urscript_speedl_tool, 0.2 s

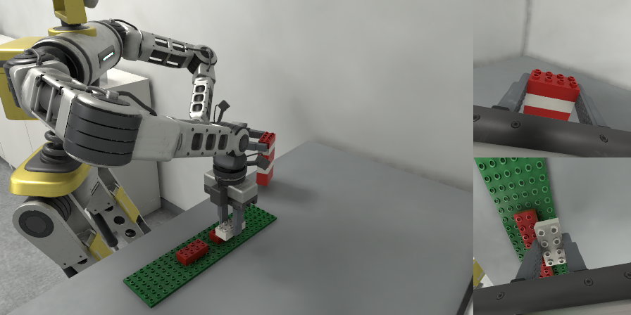R -8 507 661, 1 100 0, 74 0 -67, 30. L 86 425 924, 94 0 -34, -34 0 -94, 63. Base. Camera 570, 1 46 89, 100 -1 0

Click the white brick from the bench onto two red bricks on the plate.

speedl(in_tool([-0.106, -0.117, 0.002, -0.03, -0.02, 0.05]), a=5) # right
rq_move(208) # right
speedl(in_tool([0.000, 0.000, 0.000, 0.00, 0.00, 0.00]), a=5) # left
rq_move(132) # left
set_base([0.000, 0.000, 0.00])
